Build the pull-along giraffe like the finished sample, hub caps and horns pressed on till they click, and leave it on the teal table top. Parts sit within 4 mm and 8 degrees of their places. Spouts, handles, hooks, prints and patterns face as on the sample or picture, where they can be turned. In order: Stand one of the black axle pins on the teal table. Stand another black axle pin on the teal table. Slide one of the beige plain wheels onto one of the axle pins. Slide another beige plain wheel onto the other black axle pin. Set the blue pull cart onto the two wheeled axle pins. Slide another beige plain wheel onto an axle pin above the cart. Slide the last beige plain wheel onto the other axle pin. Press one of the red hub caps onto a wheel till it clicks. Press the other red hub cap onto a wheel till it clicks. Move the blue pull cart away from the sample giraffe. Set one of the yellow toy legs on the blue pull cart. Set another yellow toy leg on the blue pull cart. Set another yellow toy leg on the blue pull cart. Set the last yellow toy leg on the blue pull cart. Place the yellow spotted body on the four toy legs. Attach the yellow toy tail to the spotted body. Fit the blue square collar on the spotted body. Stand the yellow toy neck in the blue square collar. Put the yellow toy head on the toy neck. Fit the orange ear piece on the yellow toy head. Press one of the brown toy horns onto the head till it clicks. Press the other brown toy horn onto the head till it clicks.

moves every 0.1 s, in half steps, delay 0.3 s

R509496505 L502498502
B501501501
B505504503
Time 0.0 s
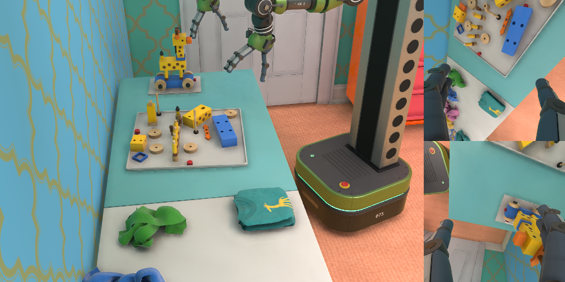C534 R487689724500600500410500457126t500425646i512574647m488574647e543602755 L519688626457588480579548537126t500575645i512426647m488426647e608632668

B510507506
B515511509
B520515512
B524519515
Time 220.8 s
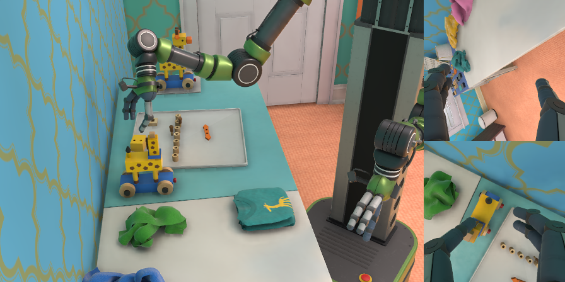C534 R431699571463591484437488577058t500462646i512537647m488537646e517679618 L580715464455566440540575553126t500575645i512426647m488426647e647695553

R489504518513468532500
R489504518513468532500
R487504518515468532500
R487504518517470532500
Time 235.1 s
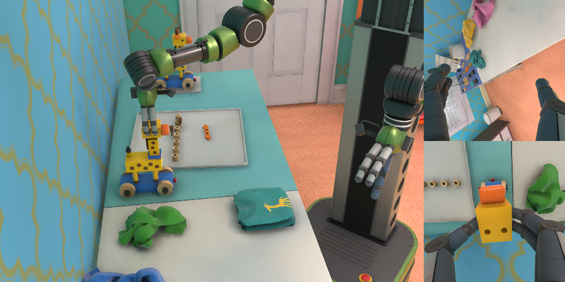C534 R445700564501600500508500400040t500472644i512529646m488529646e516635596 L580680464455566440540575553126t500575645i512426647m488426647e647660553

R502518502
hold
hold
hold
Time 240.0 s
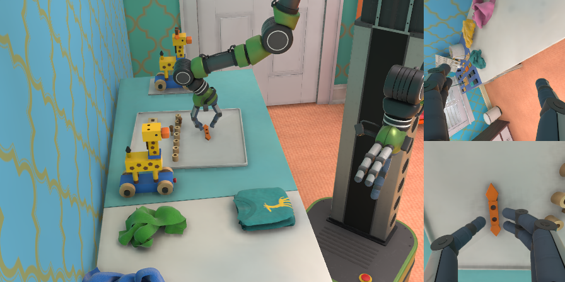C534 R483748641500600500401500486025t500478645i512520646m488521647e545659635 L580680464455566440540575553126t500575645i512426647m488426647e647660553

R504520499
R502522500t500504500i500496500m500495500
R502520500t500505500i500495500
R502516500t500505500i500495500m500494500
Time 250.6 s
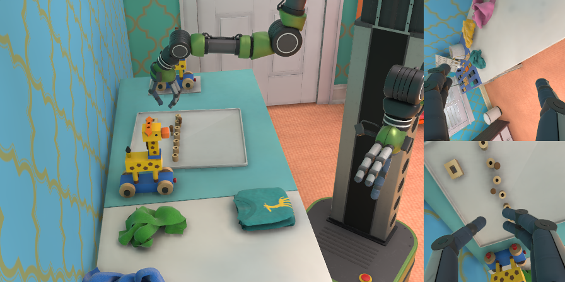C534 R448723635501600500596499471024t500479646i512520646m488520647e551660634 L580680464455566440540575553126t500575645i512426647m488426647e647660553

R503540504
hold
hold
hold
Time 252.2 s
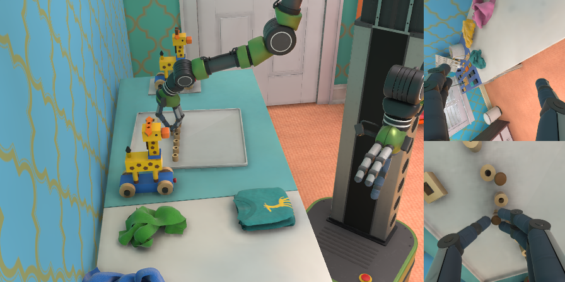C534 R449746639500600501594501466008t500487646i512513647m488512647e547659634 L580680464455566440540575553126t500575645i512426647m488426647e647660553

Rt500508496i500495497m500494497
Rt500510495i500493496m500492496
Ri500493497
R502496500m500492497
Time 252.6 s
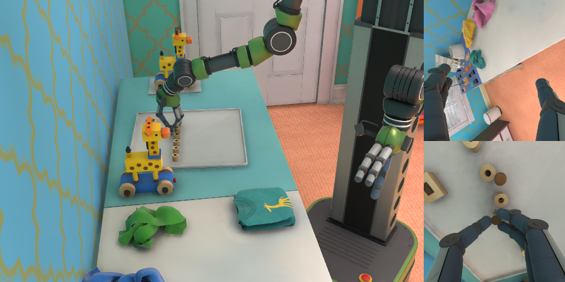C534 R449746639500600501594501466006t500488645i512511647m488511647e547659634 L580680464455566440540575553126t500575645i512426647m488426647e647660553

R502482500t500508497
R502464500
R501438496
R501418492
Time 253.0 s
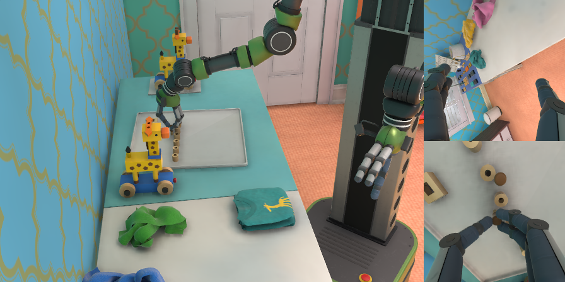C534 R449745639500600501594501466005t500489645i512511646m488511646e547660634 L580680464455566440540575553126t500575645i512426647m488426647e647660553

R501402482
R500396474
R499394464
R497398454
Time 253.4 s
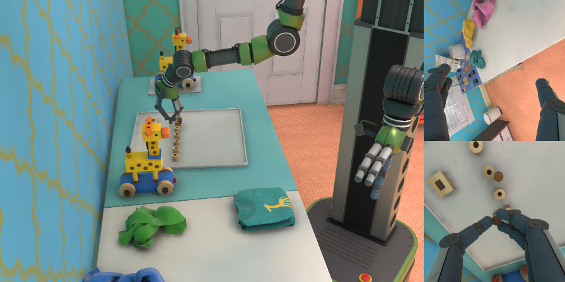C534 R449733637499600501594501466005t500489645i512511646m488511646e551660634 L580680464455566440540575553126t500575645i512426647m488426647e647660553

R495400442
R494402430
R494406418
R492410408
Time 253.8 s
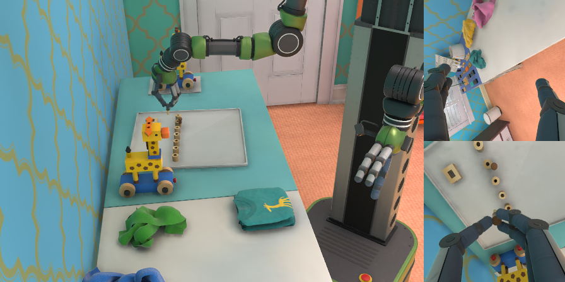C534 R448715630499600501594501466005t500489645i512511646m488511646e551660632 L580680464455566440540575553126t500575645i512426647m488426647e647660553

R491416400
R490422394
R489430388
R491436384
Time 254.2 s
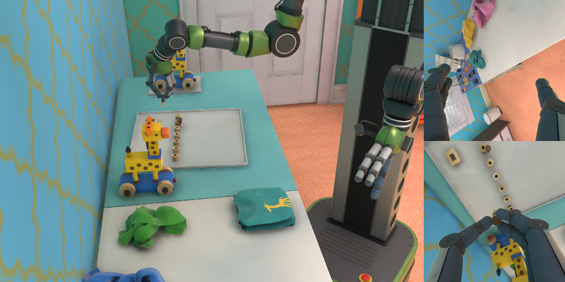C534 R447699614499600501594501466005t500489645i512511646m488511646e546659628 L580680464455566440540575553126t500575645i512426647m488426647e647660553

R490444380
R490450378
R490460378
R491468384
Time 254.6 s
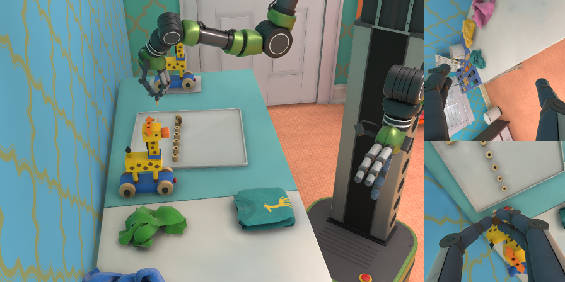C534 R444688594499600501594501466005t500489645i512511646m488511646e538656621 L580680464455566440540575553126t500575645i512426647m488426647e647660553

R493480400
R494490422
R497502452
R498510476
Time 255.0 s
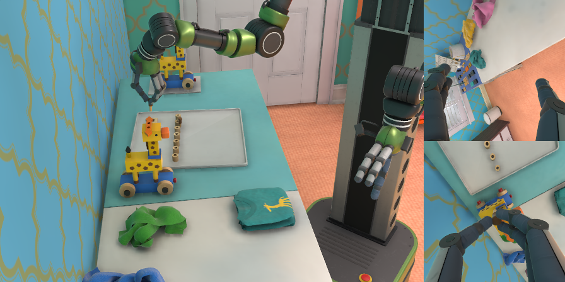C534 R442683574500600501594501466005t500489645i512511646m488511646e530650610 L580680464455566440540575553126t500575645i512426647m488426647e647660553

R501512492
R502510498
R502506500
hold
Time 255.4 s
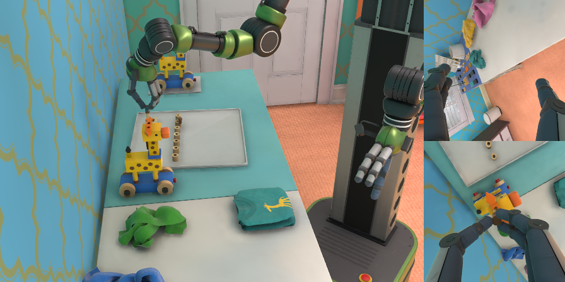C534 R442684567500600501594501465005t500489645i512511646m488511646e529648607 L580680464455566440540575553126t500575645i512426647m488426647e647660553

R502500502
hold
hold
hold
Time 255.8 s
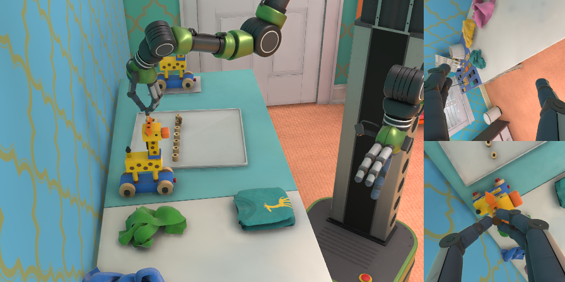C534 R442685567499600501594501466005t500489645i512511646m488511646e529649607 L580680464455566440540575553126t500575645i512426647m488426647e647660553

R500502502499500496500
R501506504497500492500
R498510502497500492500
R500510502
R500510502
R502510502
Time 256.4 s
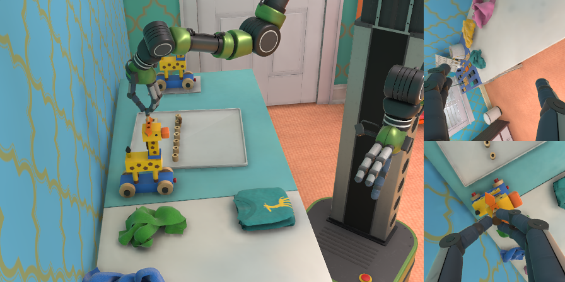C534 R441686567503600500594497466005t500489645i512511646m488511646e528648607 L580680464455566440540575553126t500575645i512426647m488426647e647660553

R502512502
R502516502
R502520502
R502518502
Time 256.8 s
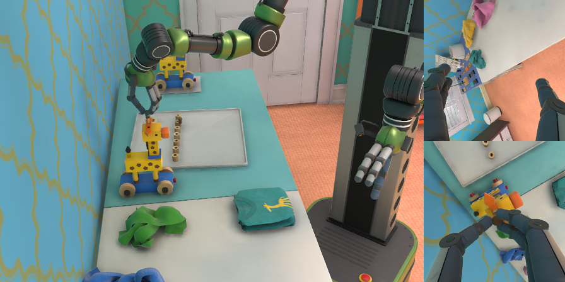C534 R441689567504600499594496466005t500489645i512511646m488511646e528648607 L580680464455566440540575553126t500575645i512426647m488426647e647660553

R502518502
R502516502
R502510502
hold
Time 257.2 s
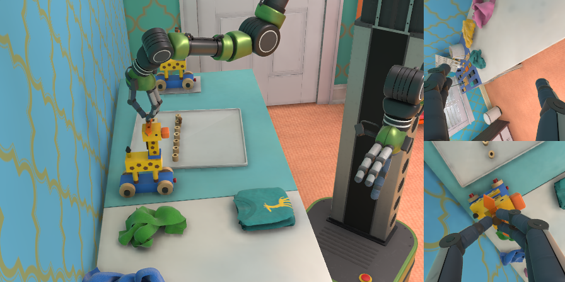C534 R441692567504600499594496466005t500489645i512511646m488511646e528648608 L580680464455566440540575553126t500575645i512426647m488426647e647660553

hold
hold
R502500502
R502496502t500506498i500495498m500493497
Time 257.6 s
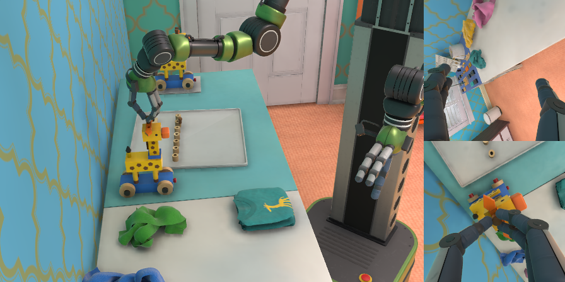C534 R441692567503600499594497466004t500489645i512511646m488511646e528648608 L580680464455566440540575553126t500575645i512426647m488426647e647660553

Rt500502499i500498499m500498499
R502494502t500499500i500501500m500501500
Rt500498500i500502500m500502500
R502494502t500497500i500503500m500503500
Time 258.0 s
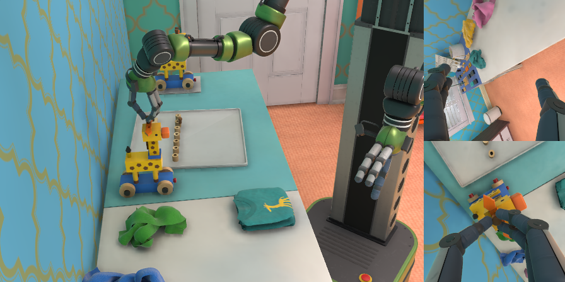C534 R441692567503600499594496466005t500489645i512511646m488511646e528648608 L580680464455566440540575553126t500575645i512426647m488426647e647660553

R502484502t500496500i500504500m500504500
R502472502t500493500i500508500m500508500
R503468508i500506500m500506500
R507474519t500496500
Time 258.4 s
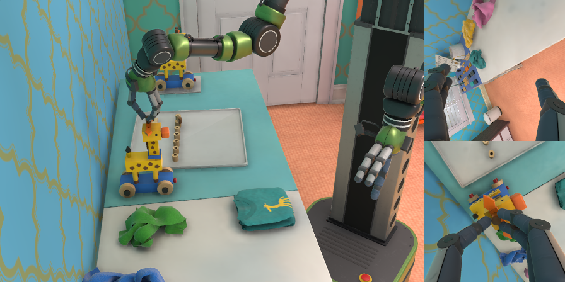C534 R441691567503600499594496466012t500485645i512514646m488515647e528648608 L580680464455566440540575553126t500575645i512426647m488426647e647660553

R511486545m500501500
R515498573t500499500
R521510598
R523516616
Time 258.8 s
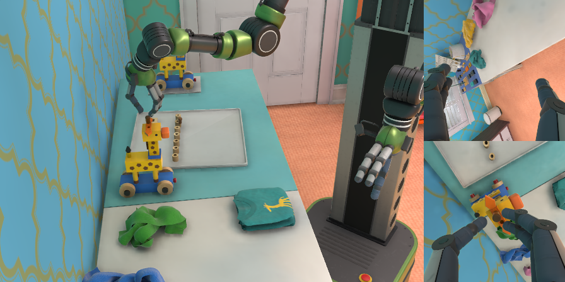C534 R442687570503600499594497466023t500480645i512520646m488520647e529649609 L580680464455566440540575553126t500575645i512426647m488426647e647660553

R525524624
R525528626500500502500
R525534624
R525538624
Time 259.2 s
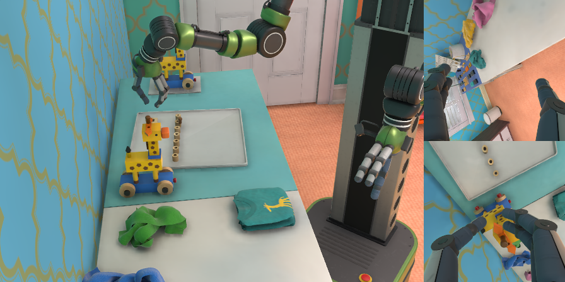C534 R445690589503600499594496466024t500479645i512520646m488520647e536655619 L580680464455566440540575553126t500575645i512426647m488426647e647660553

R524542622502500502500
R524546622
R524550618
R523556616500500502500
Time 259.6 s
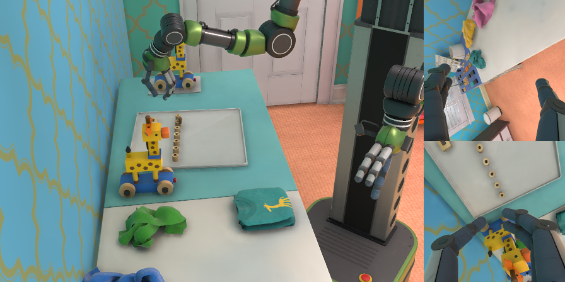C534 R449696610503600499594497466024t500479645i512520646m488520647e545659628 L580680464455566440540575553126t500575645i512426647m488426647e647660553

R523564612
R522570606503500504500
R520576596
R519578584
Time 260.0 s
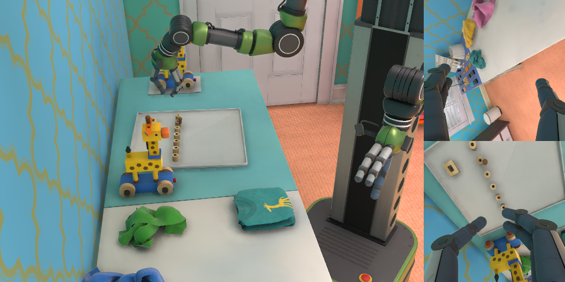C534 R453706631502600499594498466024t500479645i512520646m488520647e554661633 L580680464455566440540575553126t500575645i512426647m488426647e647660553

R514580569
R512582555500502502500
R510584541
R508584529
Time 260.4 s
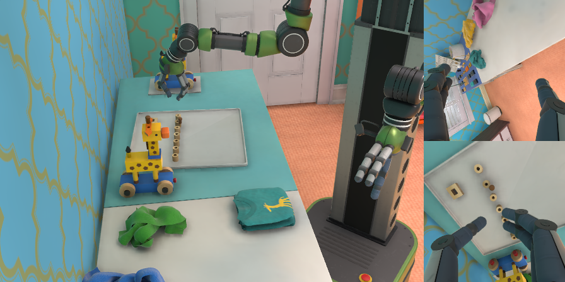C534 R455720646501600500594499466024t500479645i512520646m488520647e558662635 L580680464455566440540575553126t500575645i512426647m488426647e647660553

R505574518
R503558510
R503534504
hold
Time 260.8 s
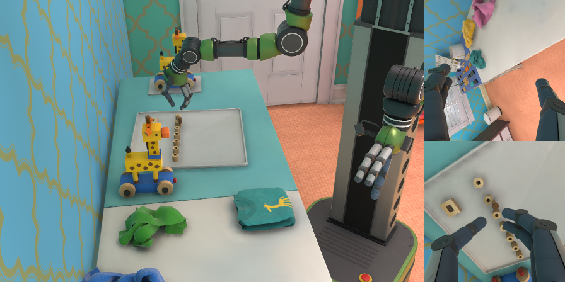C534 R457735652501600500594499465024t500479645i512520646m488520647e557661636 L580680464455566440540575553126t500575645i512426647m488426647e647660553

hold
hold
R500506500500498502500
R500514498
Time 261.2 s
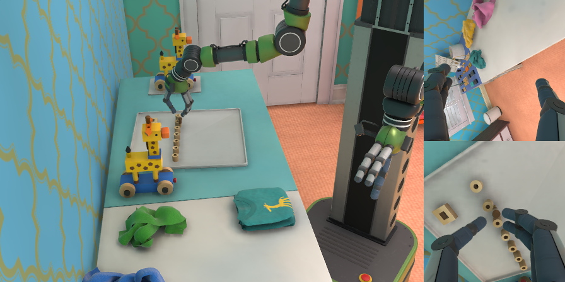C534 R457739652500600500594500465024t500479645i512520646m488520647e556661636 L580680464455566440540575553126t500575645i512426647m488426647e647660553

R500520498
R502520498
R502522500
R502522502t500503500i500497500m500496500
R502518502t500504500i500496500m500495500
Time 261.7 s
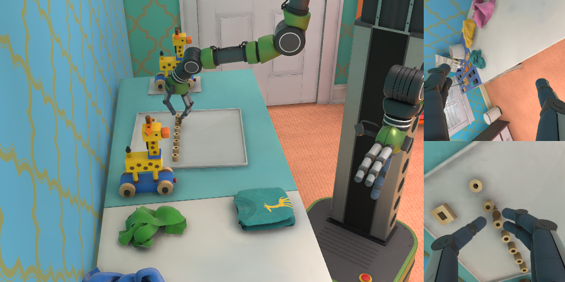C534 R456742652500600500594501466024t500479645i512520646m488520647e555661636 L580680464455566440540575553126t500575645i512426647m488426647e647660553

R502512502t500504500m500495500
Rt500504500i500496500m500495500
Rt500504500i500496500m500495500
Rt500504500i500496500m500495500
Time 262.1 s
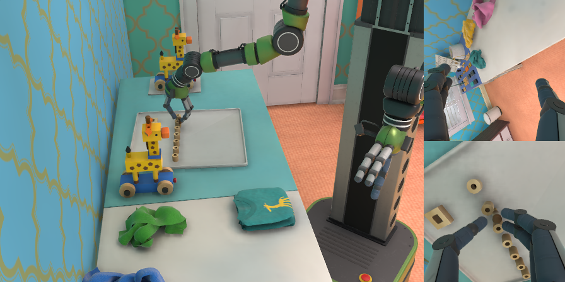C534 R456746652500600500594500466018t500482645i512517646m488517647e554661636 L580680464455566440540575553126t500575645i512426647m488426647e647660553

Rt500504500i500496500m500495500
Rt500504500i500496500m500495500
Rt500501500i500499500m500499500
Rt500504498i500497499m500497498
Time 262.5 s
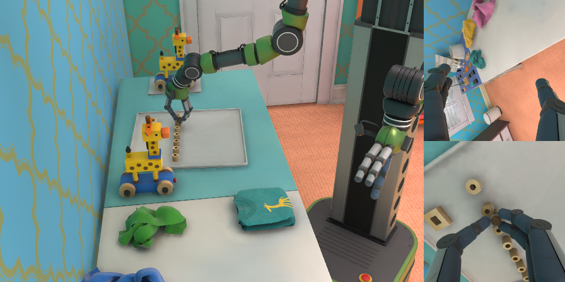C534 R456746652500600500594501466009t500486645i512513646m488512647e554661636 L580680464455566440540575553126t500575645i512426647m488426647e647660553

Rt500507497i500495498m500494497
Rt500509496i500493497m500493497
R502496500
R502482500i500492497m500493497
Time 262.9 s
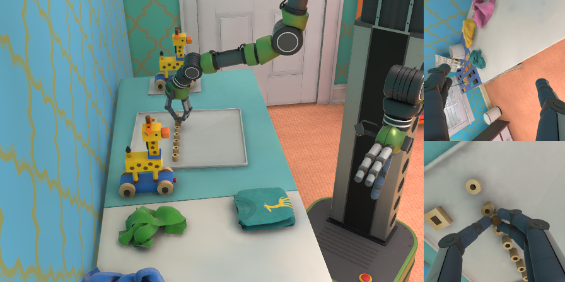C534 R456746652500600500594501466006t500488645i512512647m488510647e554661636 L580680464455566440540575553126t500575645i512426647m488426647e647660553

R502464500t500508497
R501440496
R503420491
R502404484
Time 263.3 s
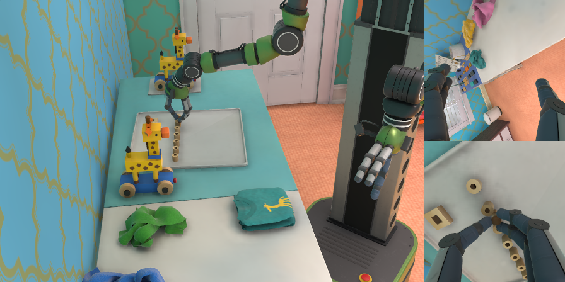C534 R456744652499600500594501466005t500489645i512512646m488509646e555661636 L580680464455566440540575553126t500575645i512426647m488426647e647660553

R498396476
R497396464
R495396454
R494400444
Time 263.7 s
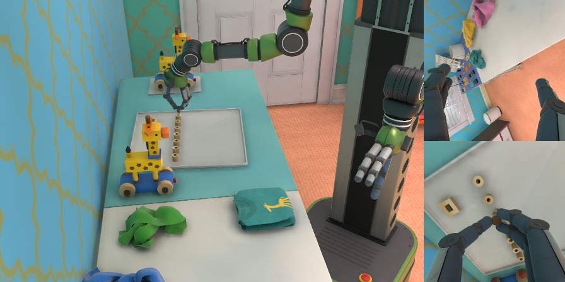C534 R456729649499600500594501466005t500489645i512512646m488509646e558662635 L580680464455566440540575553126t500575645i512426647m488426647e647660553

R492402434
R491406425
R489410413
R488414405
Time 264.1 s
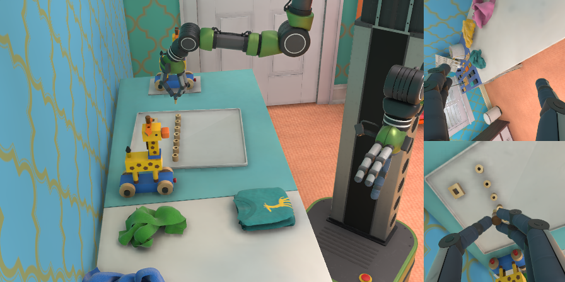C534 R455711640499600501594501466005t500489645i512512646m488509646e558662634 L580680464455566440540575553126t500575645i512426647m488426647e647660553

R485420397
R486428393
R483434389
R485440385
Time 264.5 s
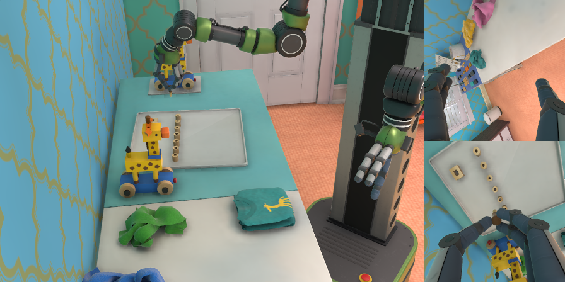C534 R452696624499600501594501466005t500489645i512512646m488509646e552661631 L580680464455566440540575553126t500575645i512426647m488426647e647660553

R484446381
R484450379
R484456379
R484462377
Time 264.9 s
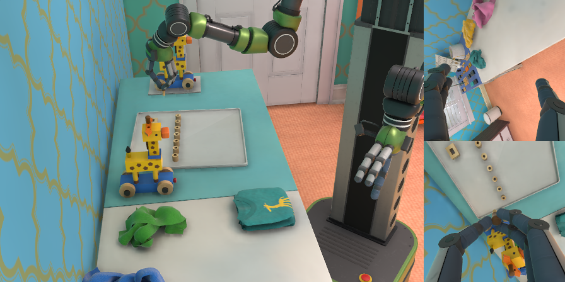C534 R449685604499600501594501466005t500489645i512512646m488509646e543658625 L580680464455566440540575553126t500575645i512426647m488426647e647660553

R484468377
R482474377
R485480383
R487490403
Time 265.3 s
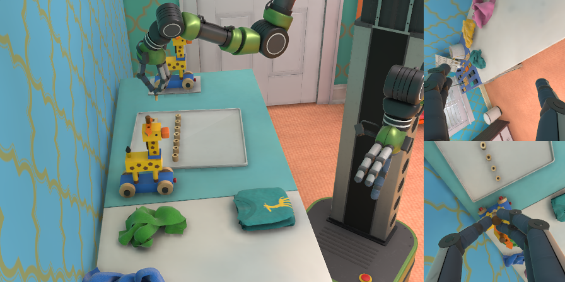C534 R446679582499600501594501466005t500489645i512512646m488509646e534653615 L580680464455566440540575553126t500575645i512426647m488426647e647660553

R491500427i500491496m500495498
R495516454
R499530478
R501536492
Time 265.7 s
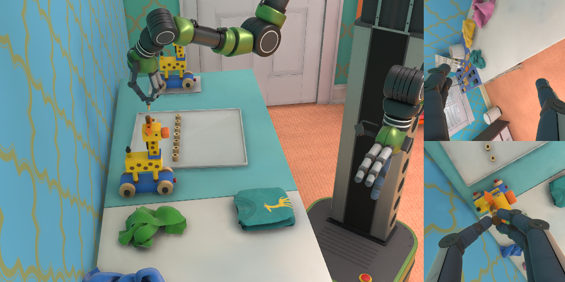C534 R443677564500600501594501466005t500489645i512512646m488509646e528647605 L580680464455566440540575553126t500575645i512426647m488426647e647660553

R502534500
R502524502
R502516502
hold
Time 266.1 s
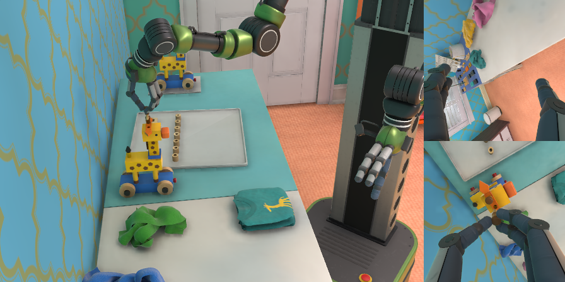C534 R442683561499600501594501466004t500489645i512512646m488509646e528647604 L580680464455566440540575553126t500575645i512426647m488426647e647660553

hold
hold
hold
R500502502491500497500
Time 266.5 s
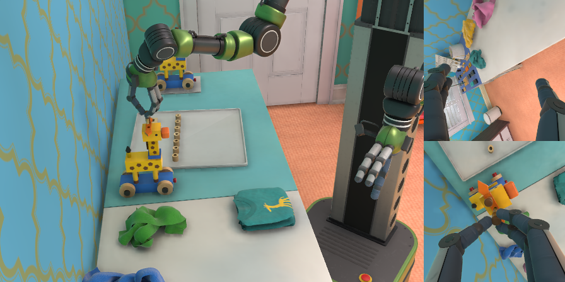C534 R442685561499600500594501466004t500489645i512512646m488509646e528647604 L580680464455566440540575553126t500575645i512426647m488426647e647660553

R498508502485500494500
R499510504
R500510502493500497500
R502510502
R502510502
